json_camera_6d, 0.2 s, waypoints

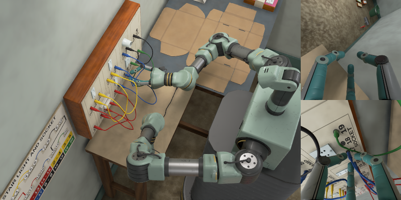R -79 -103 1736, -97 -8 24, -6 99 8, 21, tips 0 -19 147, 16 9 146, -16 9 146. L -57 310 1674, -29 91 28, -29 20 -94, 36, tips 0 26 147, 23 -13 147, -22 -13 147. Base. Camera 1660, 0 -49 -87
{"right": {"position": [-0.079, -0.103, 1.736], "rotation": [0.241, -0.068, 0.968, -0.061, 0.995, 0.085], "gripper": 0.021, "thumb": [0.000, -0.019, 0.147], "index": [0.016, 0.009, 0.146], "middle": [-0.016, 0.009, 0.146]}, "left": {"position": [-0.057, 0.310, 1.674], "rotation": [0.913, 0.354, -0.205, -0.286, 0.196, -0.938], "gripper": 0.036, "thumb": [0.000, 0.026, 0.147], "index": [0.023, -0.013, 0.147], "middle": [-0.022, -0.013, 0.147]}, "base": [0.000, 0.000, 0.000]}

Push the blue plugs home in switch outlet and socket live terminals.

{"right": {"position": [-0.079, -0.103, 1.735], "rotation": [0.241, -0.068, 0.968, -0.061, 0.994, 0.086], "gripper": 0.022, "thumb": [0.000, -0.018, 0.146], "index": [0.016, 0.009, 0.146], "middle": [-0.015, 0.009, 0.146]}, "left": {"position": [-0.057, 0.310, 1.674], "rotation": [0.911, 0.358, -0.205, -0.288, 0.198, -0.937], "gripper": 0.036, "thumb": [0.000, 0.026, 0.147], "index": [0.023, -0.013, 0.147], "middle": [-0.022, -0.013, 0.147]}, "base": [0.000, 0.000, 0.001]}
